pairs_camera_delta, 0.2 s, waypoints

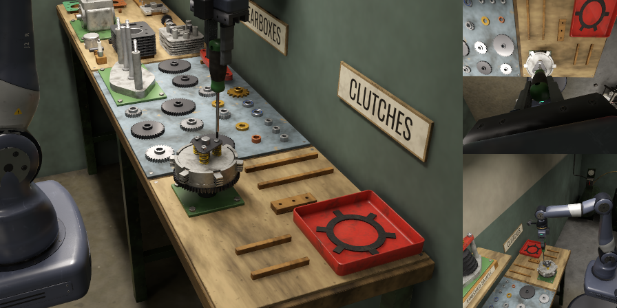R -23 -183 1113, -1 86 50, 64 40 -66, 31. Base. Camera 715, 0 -86 -51

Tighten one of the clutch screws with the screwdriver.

position x=-2 y=-1 z=+0 rotation rx=+0.2 ry=-25.2 rz=-14.8 grip=-10
